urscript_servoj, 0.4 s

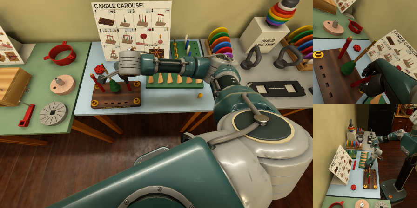R joints 53 37 -68 119 30 -84 62, 502 -29 947, 1 0 -100, 98 18 1, 21, tips 15 29 124, 21 64 125, 4 65 125, -13 65 122, -27 67 109. Torso joints 748. Base. Camera 109 -27 1447, 38 -16 -91, -40 -92 0
servoj([0.9296, 0.6498, -1.1876, 2.0794, 0.5247, -1.4652, 1.0737])
rq_move(200)
set_thumb([0.015, 0.029, 0.124])
set_index([0.021, 0.064, 0.125])
set_middle([0.004, 0.065, 0.125])
set_ring([-0.013, 0.065, 0.122])
set_little([-0.027, 0.067, 0.109])
set_torso([0.748])
set_base([0.000, 0.000, 0.0000])

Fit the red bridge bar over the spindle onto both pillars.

servoj([1.0117, 0.6415, -1.1175, 2.1227, 0.6351, -1.5707, 1.0538])
rq_move(153)
set_thumb([0.015, 0.019, 0.124])
set_index([0.021, 0.074, 0.125])
set_middle([0.004, 0.074, 0.125])
set_ring([-0.013, 0.073, 0.122])
set_little([-0.027, 0.077, 0.109])
